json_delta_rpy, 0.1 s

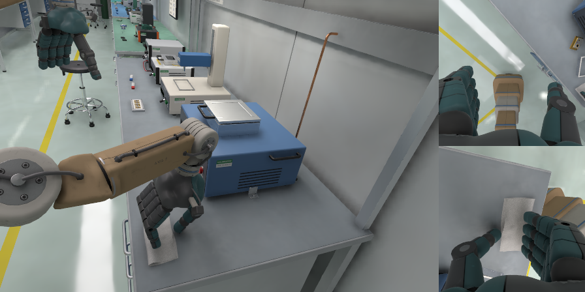R 440 -583 837, -20 16 -97, -75 62 25, 47, tips 0 -38 180, 43 35 184, 14 35 184, -14 35 184, -43 35 184. L 645 -63 1102, 0 0 -100, 0 -100 0, 156, tips 0 97 180, 43 -93 183, 14 -93 183, -14 -93 183, -43 -93 183. Camera 39 -860 1388, 80 31 -52, 43 -90 11

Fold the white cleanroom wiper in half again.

{"right": {"position": {"x": 0.8, "y": -1.3, "z": 0.1}, "grip": 0.31}}
